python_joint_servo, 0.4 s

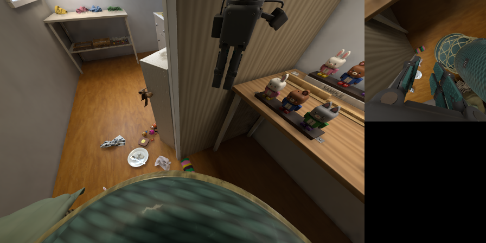R joints 155 30 65 121 -36 -79 -13, 449 -11 980, 0 -1 -100, -100 9 0, 34. Torso joints 314. Base. Head 15 50. Camera 124 19 1158, 62 17 -77, 26 -97 0
arm.servo_j([2.707, 0.526, 1.138, 2.110, -0.632, -1.381, -0.226])
arm.gripper.move(0.034)
torso.move(0.314)
base.move(0.000, 0.000, 0.000)
head.move(0.263, 0.872)

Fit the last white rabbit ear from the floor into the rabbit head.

arm.servo_j([2.708, 0.526, 1.139, 2.110, -0.631, -1.381, -0.226])
base.move(-0.024, -0.003, 0.238)
head.move(0.264, 0.872)
